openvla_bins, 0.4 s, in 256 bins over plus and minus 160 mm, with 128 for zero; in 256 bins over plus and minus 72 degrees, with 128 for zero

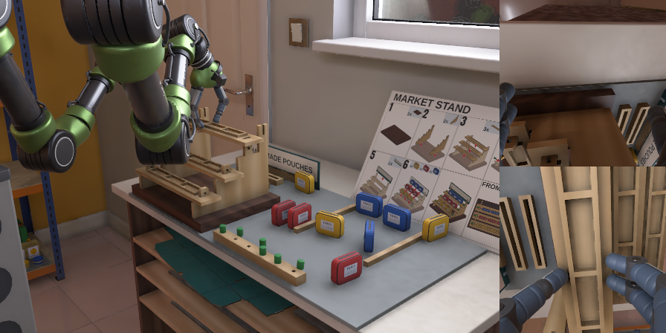R -107 -121 1436, 1 95 31, -78 21 -59, 37, tips 0 -24 145, 12 31 147, -12 31 147. L -250 -103 1592, 31 92 21, 80 -38 47, 126, tips 0 75 145, 12 -74 147, -12 -74 147. Base. Camera 1419, -3 -94 -33

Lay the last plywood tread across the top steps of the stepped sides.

130 131 127 128 128 128 46 128 128 128 128 128 128 128 128 128 128 128 128 128 128 128 255 128 128 128 128 128 128 128 128 128 128 128 128
